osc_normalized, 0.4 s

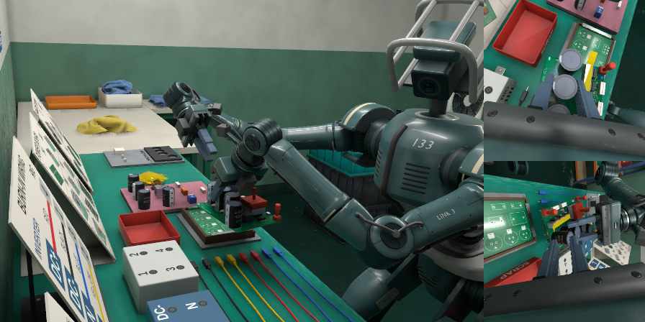R 526 -223 211, -17 81 -56, -11 55 83, 18. L 538 -98 151, 13 -61 -78, -98 -20 -1, 34. Base. Camera 918 827 528, -40 -87 -28, -91 40 5

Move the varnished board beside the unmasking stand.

[0.000, 0.000, 0.000, 0.000, 0.000, 0.000, 0.67, 0.000, 0.000, 0.000, 0.000, 0.000, 0.000, 0.99, 0.000, -0.124, -0.008]
